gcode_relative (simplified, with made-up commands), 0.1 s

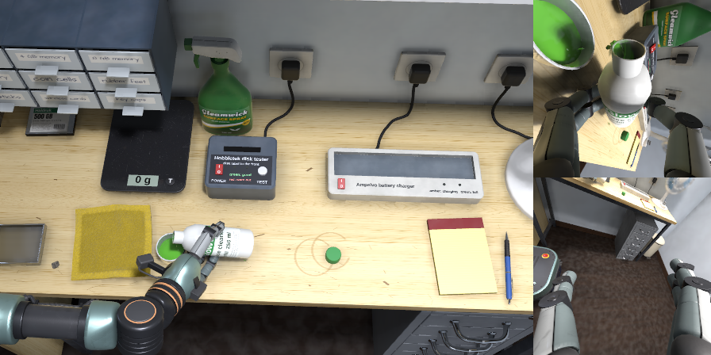R 507 -343 158, 29 82 -50, 91 -7 42, 126, tips 0 -75 146, 12 74 147, -12 74 147. L 449 471 56, 36 79 -50, 28 42 87, 47, tips 0 34 145, 12 -29 146, -12 -31 146. Camera 568 92 1062, -2 45 -89, 100 4 -1

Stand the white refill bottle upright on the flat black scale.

T2 G91 G1 X-1.4 Y-0.2 Z3.6 A-0.1 B2.8 C0.0 S31.9
